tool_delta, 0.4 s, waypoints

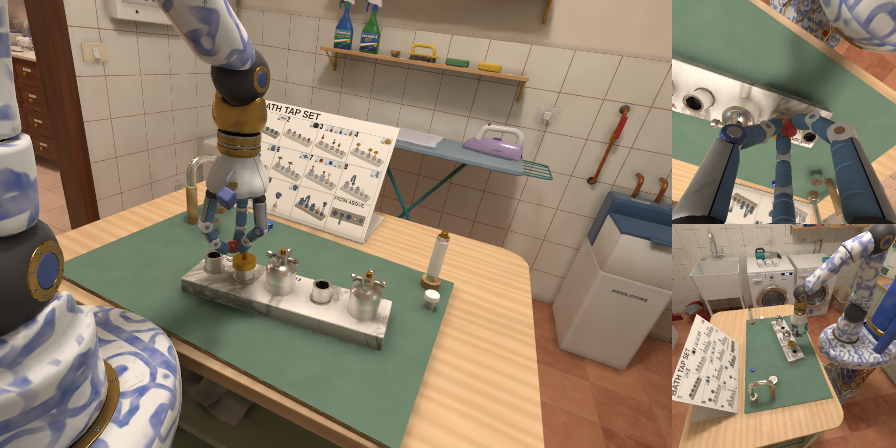R -119 306 517, -1 100 0, -90 -1 44, 12, tips 0 -10 145, 17 9 147, -11 6 145. Base. Camera 440, 6 44 90, 99 -13 0

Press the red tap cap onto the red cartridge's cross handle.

R460393474501500506488t500518489i472484481m525489483
